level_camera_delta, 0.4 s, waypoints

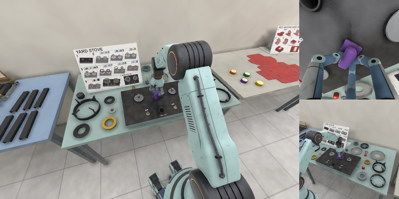R 56 608 588, 2 100 -1, -65 2 76, 17, tips 0 -23 144, 5 12 140, -4 12 140. Base. Head -28 49. Camera 684, 0 76 65, 100 0 0

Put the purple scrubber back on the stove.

R513507521499500500513t500538474i471474468m527474469 B500500500
